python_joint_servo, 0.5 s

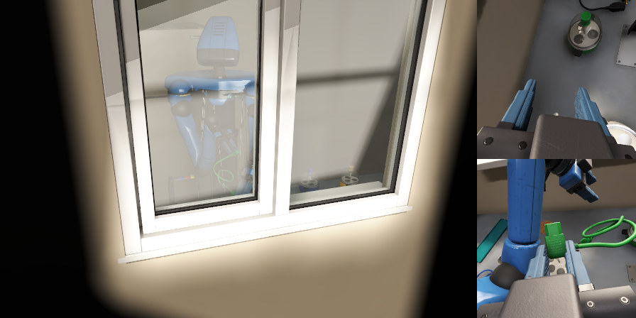R joints -47 27 143 -5 -109 5, 427 125 382, 65 58 -49, 64 -77 -5, 26. L joints 7 43 95 26 -109 -58, 696 197 285, 48 -36 -80, -84 -47 -29, 56. Torso joints 606. Base. Camera 2212 364 1094, -92 -11 -39, -12 99 0
right.servo_j([-0.812, 0.479, 2.487, -0.082, -1.903, 0.079])
right.gripper.move(0.026)
left.servo_j([0.119, 0.754, 1.666, 0.450, -1.895, -1.004])
left.gripper.move(0.056)
torso.move(0.606)
base.move(0.000, 0.000, 0.000)

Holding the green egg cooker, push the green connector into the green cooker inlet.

right.servo_j([-0.757, 0.308, 2.475, -0.202, -1.906, 0.253])
right.gripper.move(0.001)
left.servo_j([-0.006, 0.752, 1.401, 0.500, -1.607, -0.472])
base.move(0.000, 0.000, -0.001)
